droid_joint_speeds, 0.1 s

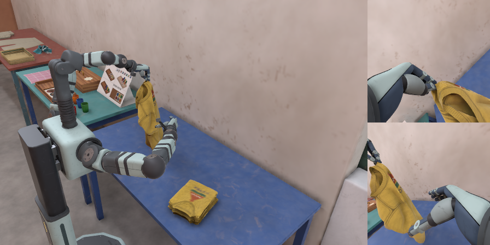R joints 134 69 43 121 -2 -7 -10, 495 -123 347, 0 94 -35, 99 5 14, 81, tips 12 -10 103, 18 89 104, 3 90 105, -11 90 102. L joints 156 17 65 88 68 -9 -20, 542 85 509, 34 1 -94, -94 1 -34, 0, tips 12 -35 104, 18 -42 105, 3 -39 105, -10 -38 102. Torso joints 734. Base. Camera -313 -1222 1151, 56 65 -51, 76 -64 2

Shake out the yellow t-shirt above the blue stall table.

[-0.33, -0.56, 0.14, 0.06, -0.41, 0.55, 0.08, 0.00, 0.000, 0.000, 0.000, 0.000, 0.000, 0.000, 0.000, 0.000, 0.000, 0.000, 0.000, 0.000, 0.00, 0.00, 0.00, 0.00, 0.00, 0.00, 0.00, 1.00, 0.000, 0.000, 0.000, 0.000, 0.000, 0.000, 0.000, 0.000, 0.000, 0.000, 0.000, 0.000, 0.000, 0.000, 0.000, 0.00]
